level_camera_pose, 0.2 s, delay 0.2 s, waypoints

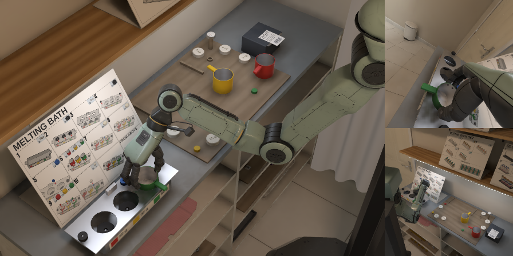R -141 1340 1078, 1 100 -1, -75 0 -66, 65, tips 20 14 149, 31 99 150, 8 99 150, -14 51 67. Base. Camera 1422, 0 72 69, 100 0 0
R465835520501600499425500434065t500500500i500500500m500500500r500500500 B500500500

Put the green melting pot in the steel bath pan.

R465835520500600499424500434068t500499500i500501500m500501500
